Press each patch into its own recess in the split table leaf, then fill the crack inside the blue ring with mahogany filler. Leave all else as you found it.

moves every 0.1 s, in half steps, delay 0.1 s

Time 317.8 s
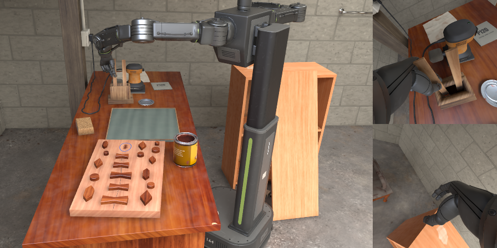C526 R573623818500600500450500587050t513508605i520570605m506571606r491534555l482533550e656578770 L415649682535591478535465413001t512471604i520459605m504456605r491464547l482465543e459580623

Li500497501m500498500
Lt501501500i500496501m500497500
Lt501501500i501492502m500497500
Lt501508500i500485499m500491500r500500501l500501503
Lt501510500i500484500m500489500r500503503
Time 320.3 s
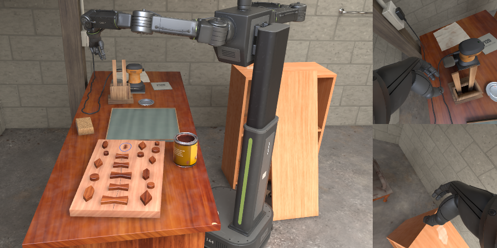C526 R573623818500600500450500587050t513508605i520570605m506571606r491534555l482533550e656577770 L403627684535591478535465413025t512479604i520442606m505442605r492466555l482467550e458574635

hold
hold
hold
hold
hold
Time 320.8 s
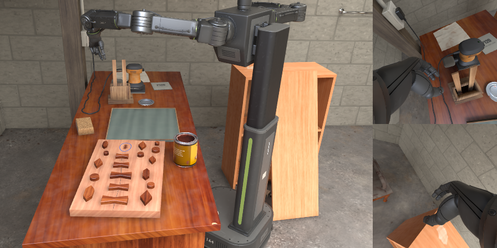C526 R573623818500600500450500587050t513508605i520570605m506571606r491534555l482533550e656577770 L403627684535591478535465413025t512479604i520442606m505442605r492466555l482467550e458574635

hold
hold
hold
hold
hold
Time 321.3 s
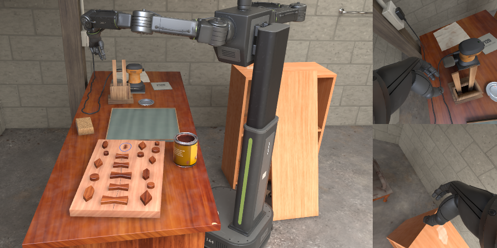C526 R573623818500600500450500587050t513508605i520570605m506571606r491534555l482533550e656577770 L403627684535591478535465413025t512479604i520442606m505442605r492466555l482467550e458574635

hold
hold
hold
hold
hold
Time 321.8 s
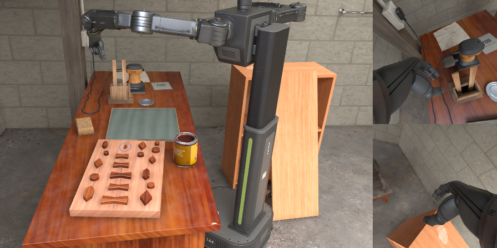C526 R573623818500600500450500587050t513508605i520570605m506571606r491534555l482533550e656577770 L403627684535591478535465413025t512479604i520442606m505442605r492466555l482467550e458574635

done
